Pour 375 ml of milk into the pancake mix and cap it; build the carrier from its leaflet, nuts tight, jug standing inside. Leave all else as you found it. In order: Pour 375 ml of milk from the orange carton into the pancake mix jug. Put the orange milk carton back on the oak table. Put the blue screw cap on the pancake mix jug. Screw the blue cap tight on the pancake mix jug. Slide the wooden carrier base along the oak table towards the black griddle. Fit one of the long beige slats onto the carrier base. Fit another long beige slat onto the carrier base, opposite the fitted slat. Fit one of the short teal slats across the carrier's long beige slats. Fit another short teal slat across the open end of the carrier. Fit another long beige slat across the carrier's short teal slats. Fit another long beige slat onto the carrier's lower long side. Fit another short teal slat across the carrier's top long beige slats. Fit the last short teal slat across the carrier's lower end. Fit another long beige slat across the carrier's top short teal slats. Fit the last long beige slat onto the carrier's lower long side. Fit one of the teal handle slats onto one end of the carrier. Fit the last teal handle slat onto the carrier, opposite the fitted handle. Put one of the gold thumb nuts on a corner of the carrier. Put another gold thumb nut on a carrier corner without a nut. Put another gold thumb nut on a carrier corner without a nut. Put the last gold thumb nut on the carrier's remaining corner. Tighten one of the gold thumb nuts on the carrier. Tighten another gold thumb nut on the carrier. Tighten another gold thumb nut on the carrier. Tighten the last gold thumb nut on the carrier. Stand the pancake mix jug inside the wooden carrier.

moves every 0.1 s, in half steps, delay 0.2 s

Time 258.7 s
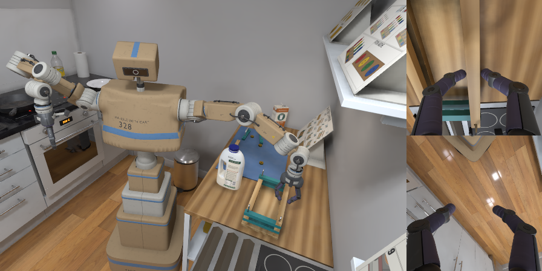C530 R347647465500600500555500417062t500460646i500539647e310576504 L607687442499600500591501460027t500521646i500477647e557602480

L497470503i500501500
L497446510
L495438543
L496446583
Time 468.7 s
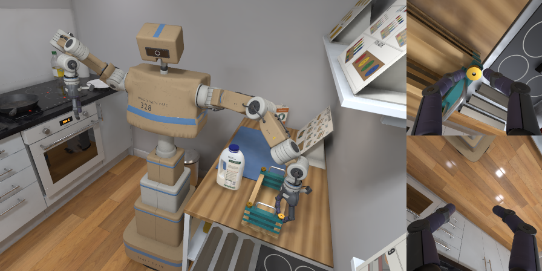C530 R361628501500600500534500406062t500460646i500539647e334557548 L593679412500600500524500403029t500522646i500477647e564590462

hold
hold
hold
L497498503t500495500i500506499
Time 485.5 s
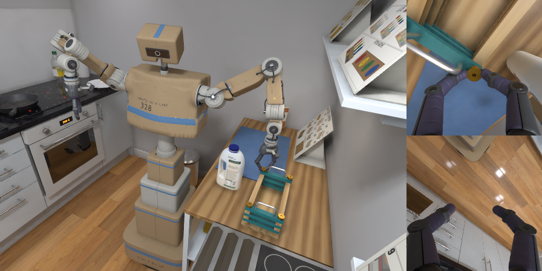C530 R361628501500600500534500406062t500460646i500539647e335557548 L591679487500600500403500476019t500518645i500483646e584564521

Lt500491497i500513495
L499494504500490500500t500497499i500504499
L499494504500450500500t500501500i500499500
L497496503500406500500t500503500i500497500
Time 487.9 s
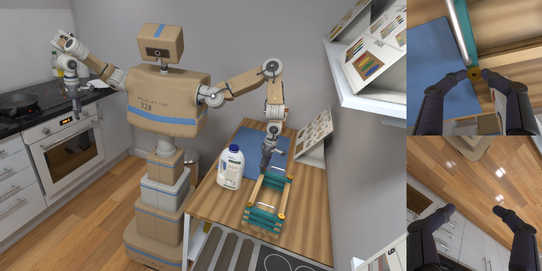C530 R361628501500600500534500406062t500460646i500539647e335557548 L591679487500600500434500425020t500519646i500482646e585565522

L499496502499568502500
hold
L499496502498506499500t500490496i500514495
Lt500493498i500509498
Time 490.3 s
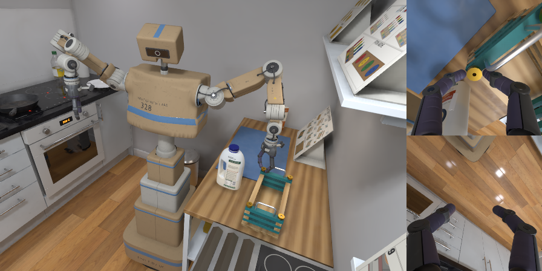C530 R361628501500600500534500406062t500460646i500539647e335557548 L591678487500600500545500411024t500521646i500480647e587568525

L499496502499550502500t500495498i500506498
L499496502497594500500t500491497i500513495
L500496503498618499500t500486495i500518492
L500498503500624500500t500488496
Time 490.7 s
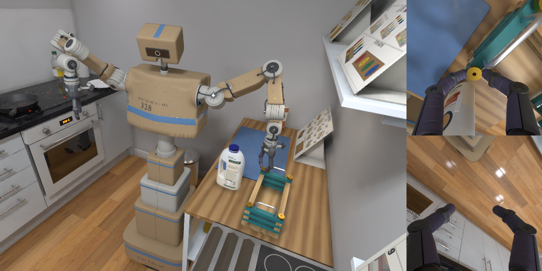C530 R361628501500600500534500406062t500460646i500539647e335557548 L591678487500600500525500403021t500519646i500482647e586568525

L499496502500624500500t500487496i500518493
L499496502500622500500
L499496502498624499500e497494495
L500496503500616500500
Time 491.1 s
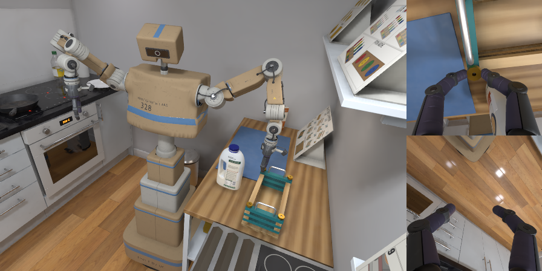C530 R361628501500600500534500406062t500460646i500539647e335557548 L591678487500600500442500419019t500518646i500483647e585566522

L500496503499574502500
L499496502500530500500
hold
L499498502500500500500
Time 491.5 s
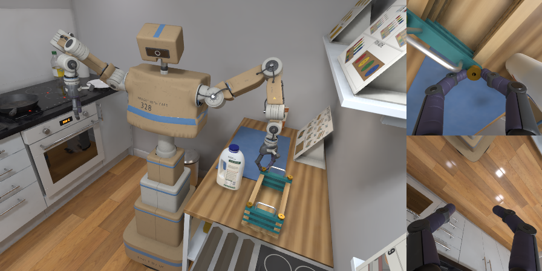C530 R361628501500600500534500406062t500460646i500539647e335557548 L591678487500600500404500471019t500518646i500482647e584564521

hold
Lt500491497i500514495
Lt500497499i500505499
L499498502500490500500t500501500i500499500
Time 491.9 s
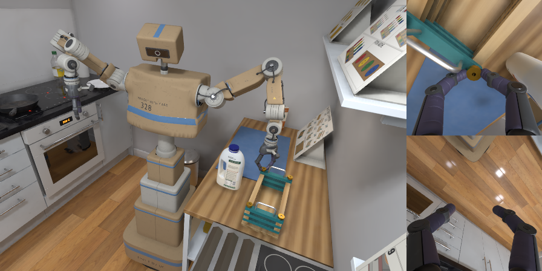C530 R361628501500600500534500406062t500460646i500539647e335557548 L591678487500600500404500471019t500518646i500482647e584564521

L499498502500450500500t500503500i500497500
L499498502500406500500t500505500i500496500
L500498503500382500500
L500496503498376499500i500497500
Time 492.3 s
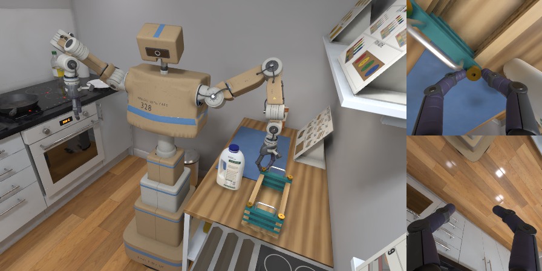C530 R361628501500600500534500406062t500460646i500539647e335557548 L591678486500600500413500450024t500520646i500480647e585565521

L500496503498376499500i500499500
L497496503500384500500
L497498503500426500500
hold
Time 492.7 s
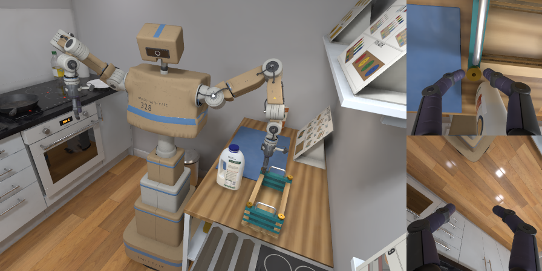C530 R361628501500600500534500406062t500460646i500539647e335557548 L591678486500600499483499402030t500523646i500477647e585566523

hold
hold
L499496502500454500500t500494500i500507500
L500496503500414500500e506512508
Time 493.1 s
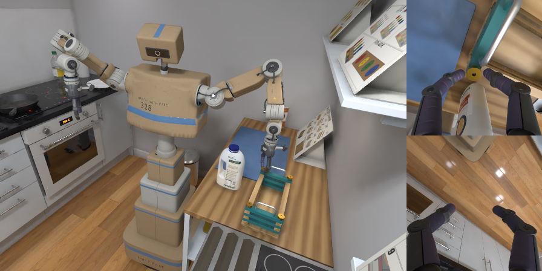C530 R361628501500600500534500406062t500460646i500539647e335557548 L591679487500600500505500400030t500523646i500477647e586567524

L500498503500430500500t500494499i500507499
L500498503500482500500t500499499i500503499
L497498503500544500500t500495498i500509497
L499496502500594500500t500490496i500515494
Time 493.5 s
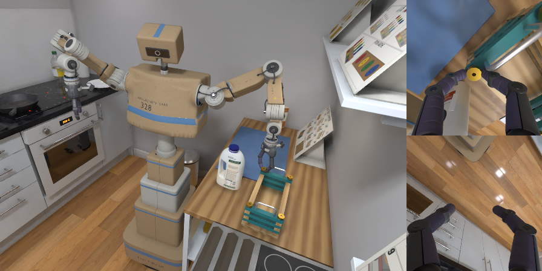C530 R361628501500600500534500406062t500460646i500539647e335557548 L591679487500600500545500411021t500519646i500481647e587568525

L499496502500618500500t500486495i500520492
L499496502500622500500t500487495i500519492
L500496503500622500500
L500496503500624500500
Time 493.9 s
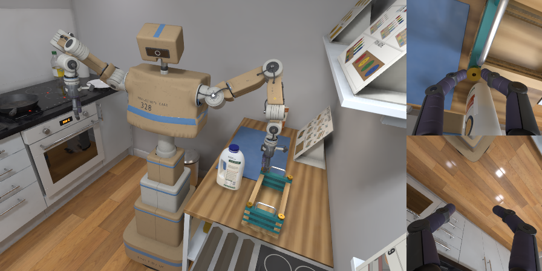C530 R361628501500600500534500406062t500460646i500539647e335557548 L591679487500600500482500402019t500518646i500482647e586567523

L499496502500624500500e497494495
L499496502499616502500
L499496502499576502500
L499496502498532499500
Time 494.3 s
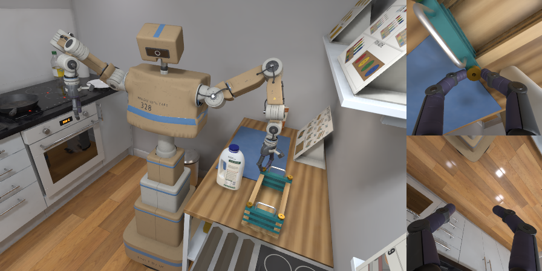C530 R361628501500600500534500406062t500460646i500539647e335557548 L591679487500600500413500450019t500518646i500482647e585565521

hold
hold
Lt500491497i500514495
L499496502499490502500t500497499i500505498
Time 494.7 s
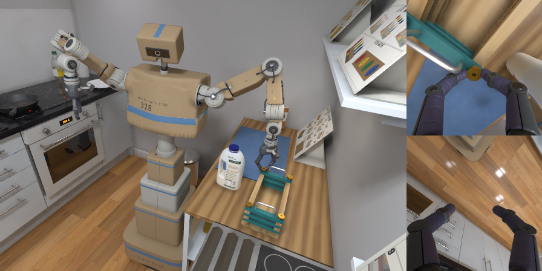C530 R361628501500600500534500406062t500460646i500539647e335557548 L591679487500600500404500472019t500518646i500482647e585564521

L499496502499448502500t500501500i500499500
L499496502500404500500t500503500i500497500
L500496503500382500500t500504500i500496500
L499496504500376500500
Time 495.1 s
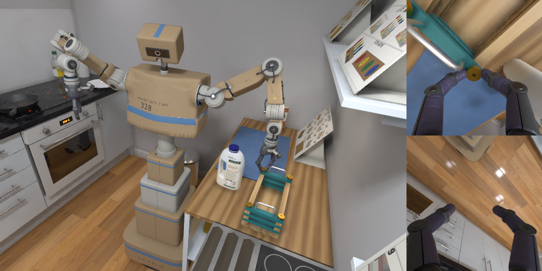C530 R361628501500600500534500406062t500460646i500539647e335557548 L591679486500600499413500450022t500519646i500481647e585565522

L499498504500374500500
L497498503500384500500
L499498502500428500500
L499496502500468500500t500501500
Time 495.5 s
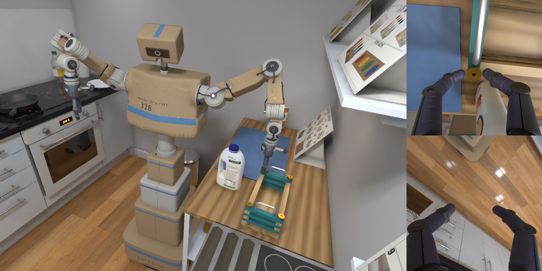C530 R361628501500600500534500406062t500460646i500539647e335557548 L591679487500600499482500402028t500522646i500477647e586566523

hold
hold
L499498504500468500500t500495500i500506499
L499498504500440500500t500495500
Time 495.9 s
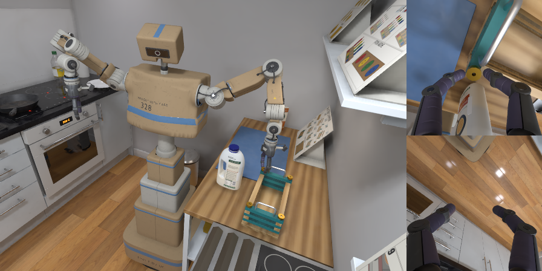C530 R361628501500600500534500406062t500460646i500539647e335557548 L591678486500600500506500400029t500523646i500477647e586567524

L497498503500450500500t500495500i500506500
L499498502500488500500t500501500i500505500
L499498502500544500500t500496498i500505498e501502498
L500498503500592500500t500491497i500512495
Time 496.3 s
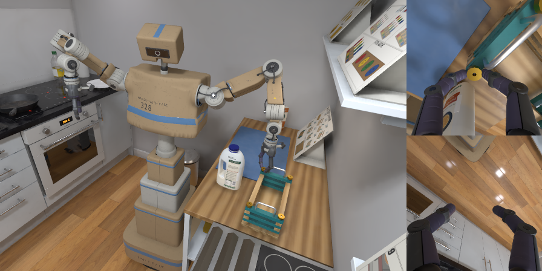C530 R361628501500600500534500406062t500460646i500539647e335557548 L591679487500600500534500406022t500520646i500481647e586567524

L500496503500614500500t500486495i500517492
L500496503500616500500
L499496502500618500500
L499496502500620500500
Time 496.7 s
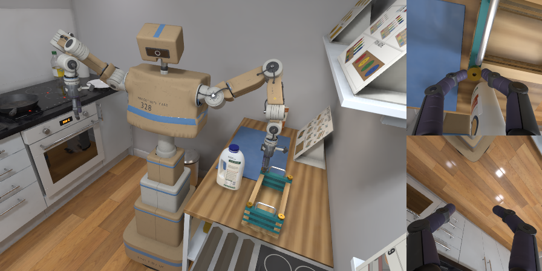C530 R361628501500600500534500406062t500460646i500539647e335557548 L591679487500600500474500404019t500518646i500483646e586567523

L499496502498616499500
L499496502497610500500e497494497
L499496502499572502500
L499496502500528500500
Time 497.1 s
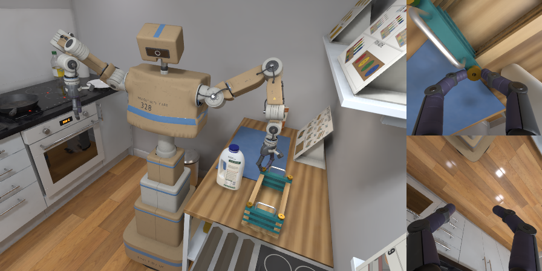C530 R361628501500600500534500406062t500460646i500539647e335557548 L591679487500600500411500455019t500518646i500482646e585564521

hold
hold
Lt500491497i500513495
L499496502500490500500t500497499i500505499
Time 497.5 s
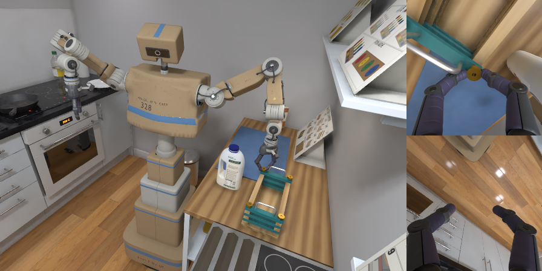C530 R361628501500600500534500406062t500460646i500539647e335557548 L591679487500600500403500476019t500518646i500482646e584564521

L499496502500450500500t500501500i500499500
L499496502500406500500t500503500i500497500
L499496502500382500500t500503500
L499496504500376500500
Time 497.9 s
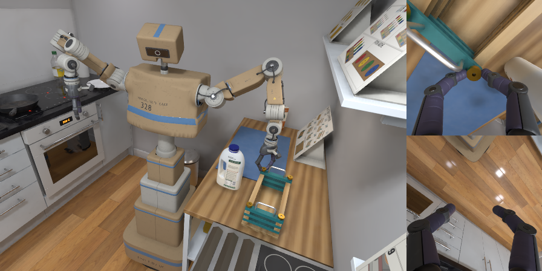C530 R361628501500600500534500406062t500460646i500539647e335557548 L591679486500600500411500454022t500519646i500481647e585564521

L499498504500376500500
L499498504500384500500t500501500
L499498502500426500500i500499500
L499496502t500501500
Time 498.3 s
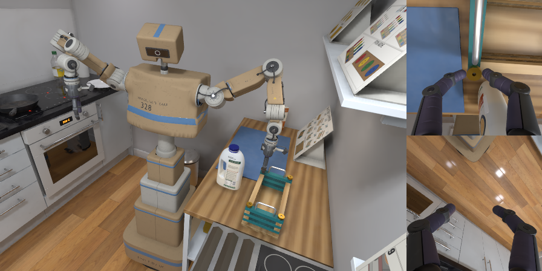C530 R361628501500600500534500406062t500460646i500539647e335557548 L591679487500600500479500402026t500522646i500479646e586566523

hold
Li500499500
L500498503500494500500t500496500i500504500e503506505
L500498503500462500500
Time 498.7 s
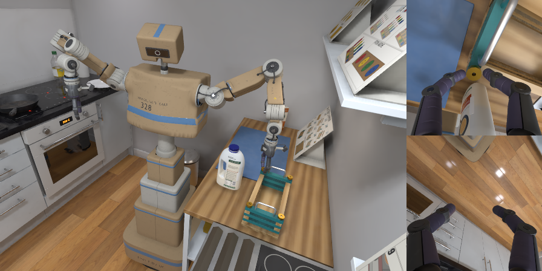C530 R361628501500600500534500406062t500460646i500539647e335557548 L591679486500600500501500400028t500523646i500478646e586567523

L499498504498432499500t500496500
L497496503500446497500t500499499
L497496503500486500500t500495498i500508497
L499498502502544501500t500490496i500514494
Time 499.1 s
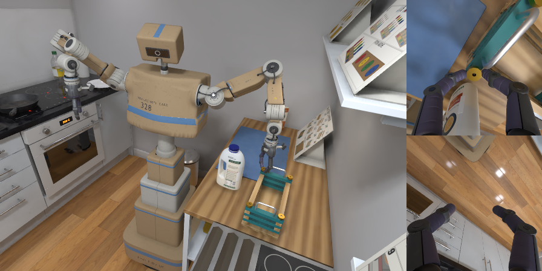C530 R361628501500600500534500406062t500460646i500539647e335557548 L591679487500600499531499405022t500520646i500481647e586568525

L500498503500590500500t500488496i500516494
L499496502498612499500i500516494
L497496503500616500500
L499496502500616500500
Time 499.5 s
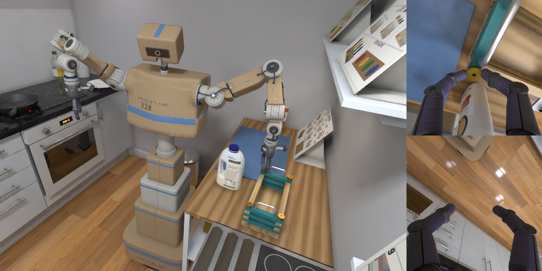C530 R361628501500600500534500406062t500460646i500539647e335557548 L591679487500600500493500400019t500518645i500482646e586567524

L500496503500618500500e497494495
L500496503500616500500
L499496502500610500500
L499496502500572500500
